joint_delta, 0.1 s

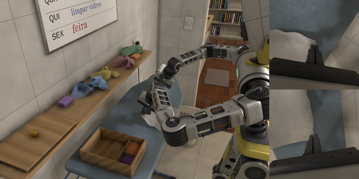R joints 69 52 -80 108 -119 63 -30, 504 -173 969, 43 22 -88, 90 -6 42, 2. L joints 71 28 -81 98 -124 68 -26, 517 32 969, 40 -26 -88, 90 -5 43, 2. Torso joints 484. Base. Camera 236 941 1653, 30 -81 -50, -94 -33 -2

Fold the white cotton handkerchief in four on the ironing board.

R500497500495500500497502 L501497500493501499497502
